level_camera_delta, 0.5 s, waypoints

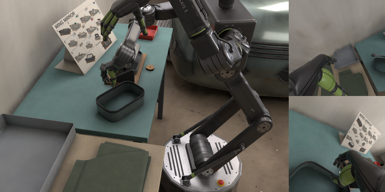R -153 865 1153, 2 100 0, -68 1 73, 26, tips 15 26 124, 24 67 125, 6 67 125, -10 40 66, -22 39 60. L -53 438 833, 0 100 0, 100 0 9, 96, tips 15 12 123, 21 -106 124, 4 -106 125, -13 -107 122, -28 -104 102. Base. Camera 1791, 1 63 77, 100 -1 0

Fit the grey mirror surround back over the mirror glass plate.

R502537501501500501489t500506500i500496500m500495500r500500500l500500500 L500500500 B500500500
